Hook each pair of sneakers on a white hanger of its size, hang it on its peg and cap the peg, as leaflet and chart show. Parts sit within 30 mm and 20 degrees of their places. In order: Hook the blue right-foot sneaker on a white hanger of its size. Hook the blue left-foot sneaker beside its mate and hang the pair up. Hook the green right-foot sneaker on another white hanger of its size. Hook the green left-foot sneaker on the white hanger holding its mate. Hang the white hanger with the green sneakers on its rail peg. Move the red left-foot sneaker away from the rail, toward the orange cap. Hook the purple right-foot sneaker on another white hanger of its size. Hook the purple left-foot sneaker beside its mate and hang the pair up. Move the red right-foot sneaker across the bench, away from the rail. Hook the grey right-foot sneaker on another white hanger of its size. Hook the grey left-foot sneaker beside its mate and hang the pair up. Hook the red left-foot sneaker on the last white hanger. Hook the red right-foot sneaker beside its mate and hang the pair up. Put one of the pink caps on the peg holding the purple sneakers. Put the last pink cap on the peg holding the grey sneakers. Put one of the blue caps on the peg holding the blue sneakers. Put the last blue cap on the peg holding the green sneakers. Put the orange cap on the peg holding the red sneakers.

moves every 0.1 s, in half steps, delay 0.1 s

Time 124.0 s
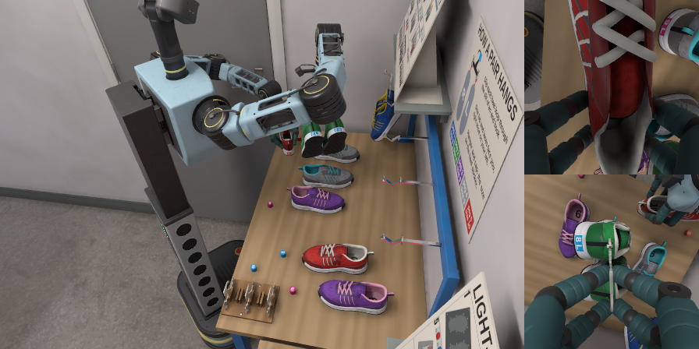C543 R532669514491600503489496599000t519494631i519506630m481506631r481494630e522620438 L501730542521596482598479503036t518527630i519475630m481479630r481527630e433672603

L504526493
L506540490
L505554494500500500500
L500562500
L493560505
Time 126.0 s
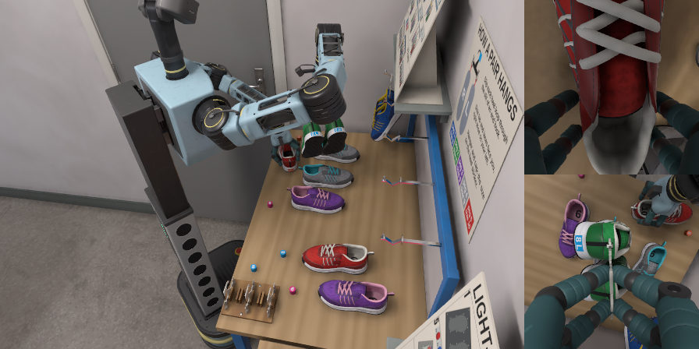C543 R532669514491600503489496599000t519494631i519506630m481506631r481494630e522620438 L501752542521596482598479503069t518544631i519459631m481460631r481543631e431680599

Lm500500501
Li500501501
hold
Li500501500
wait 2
L498492499
R500496500 L498484499
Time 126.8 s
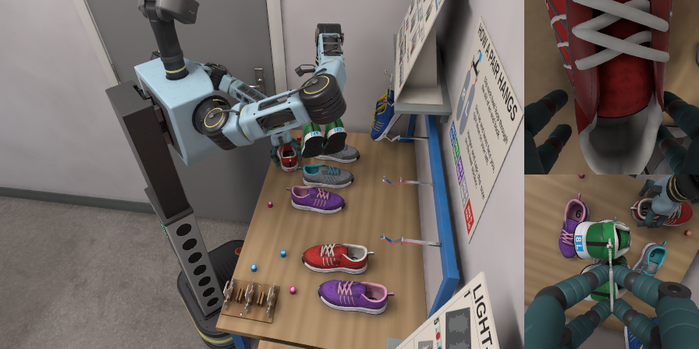C543 R532669514491600503489496599000t519494631i519506630m481506631r481494630e522620438 L501752542521596482598480503079t518548631i519453631m481453631r481548631e431680599

R503496500500498500500 L500470497
R504496501500496497500 L501456498
R509494502500494497500 L500436497
R515490504498490496500 L498422499
R529488509496480492500 L498412499
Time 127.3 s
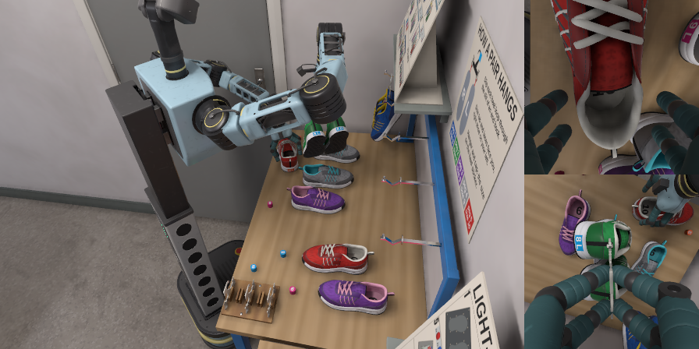C543 R533669515491600502486496599000t519494631i519506630m481506631r481494630e522620438 L501742542521596482598479503079t518548631i519453631m481453631r481548631e432678600

R542486512496468486500 L497416500
R546488513493460484500 L499442502
R545490512491454482500 L497472500
R541492511491452482500
R538494508490452481500e499492528
